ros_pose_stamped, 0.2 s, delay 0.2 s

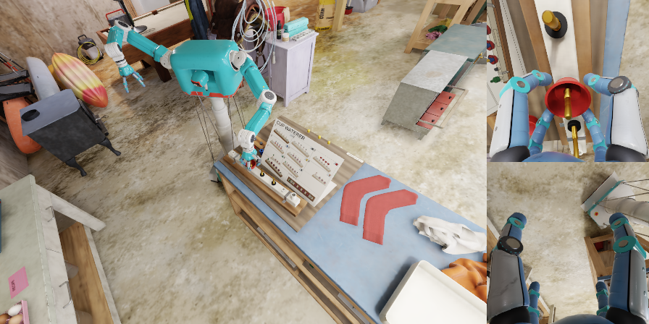R 310 -374 1236, 1 1 -100, 1 100 1, 126, tips 0 -73 123, 72 0 123, 0 72 123, -72 0 123. L 547 452 934, 2 1 -100, 99 15 2, 57, tips 0 36 123, 36 0 123, 0 -35 123, -36 0 123. Base. Camera 1193 757 1849, -55 -30 -78, -32 94 -14
right_pose: {position: {x: 0.3101, y: -0.3742, z: 1.2363}, orientation: {x: 0.007, y: 1.000, z: 0.006, w: 0.006}}
right_gripper: {position: 0.1261}
right_thumb: {thumb_x: 0.0000, thumb_y: -0.0726, thumb_z: 0.1232}
right_index: {index_x: 0.0724, index_y: 0.0000, index_z: 0.1233}
right_middle: {middle_x: 0.0000, middle_y: 0.0724, middle_z: 0.1233}
right_ring: {ring_x: -0.0725, ring_y: 0.0000, ring_z: 0.1232}
left_pose: {position: {x: 0.5470, y: 0.4522, z: 0.9337}, orientation: {x: 0.650, y: 0.760, z: 0.009, w: 0.006}}
left_gripper: {position: 0.0575}
left_thumb: {thumb_x: 0.0000, thumb_y: 0.0359, thumb_z: 0.1232}
left_index: {index_x: 0.0361, index_y: 0.0000, index_z: 0.1233}
left_middle: {middle_x: 0.0000, middle_y: -0.0350, middle_z: 0.1228}
left_ring: {ring_x: -0.0362, ring_y: 0.0000, ring_z: 0.1232}
base: {forward: 0.0000, left: 0.0000, turn_left: 0.000}

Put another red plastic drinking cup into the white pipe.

right_pose: {position: {x: 0.3099, y: -0.3742, z: 1.2363}, orientation: {x: 0.007, y: 1.000, z: 0.006, w: 0.006}}
right_thumb: {thumb_x: 0.0000, thumb_y: -0.0725, thumb_z: 0.1232}
right_index: {index_x: 0.0723, index_y: 0.0000, index_z: 0.1233}
right_middle: {middle_x: 0.0000, middle_y: 0.0723, middle_z: 0.1233}
right_ring: {ring_x: -0.0723, ring_y: 0.0000, ring_z: 0.1233}
left_pose: {position: {x: 0.5460, y: 0.4516, z: 0.9670}, orientation: {x: 0.650, y: 0.760, z: 0.010, w: 0.006}}
left_gripper: {position: 0.0657}
left_thumb: {thumb_x: 0.0000, thumb_y: 0.0399, thumb_z: 0.1235}
left_index: {index_x: 0.0391, index_y: 0.0000, index_z: 0.1237}
left_middle: {middle_x: 0.0000, middle_y: -0.0396, middle_z: 0.1231}
left_ring: {ring_x: -0.0398, ring_y: 0.0000, ring_z: 0.1236}
